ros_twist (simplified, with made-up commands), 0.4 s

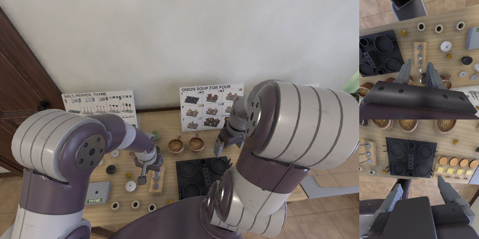R 240 -334 1173, 0 -1 -100, 0 -100 1, 94. L 314 -29 1067, 0 0 -100, 60 80 0, 40. Base. Head -22 48. Camera 14 -32 1704, 62 -26 -74, -38 -92 0

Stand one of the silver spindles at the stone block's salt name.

right_twist: {linear: {x: 0.000, y: 0.000, z: 0.000}, angular: {x: 0.00, y: 0.00, z: 0.00}}
right_gripper: {position: 0.094}
left_twist: {linear: {x: -0.001, y: 0.004, z: 0.006}, angular: {x: 0.00, y: 0.00, z: -0.01}}
left_gripper: {position: 0.030}
cmd_vel: {linear: {x: 0.000, y: 0.000}, angular: {z: 0.000}}
head: {pan: 0.00, tilt: 0.00}
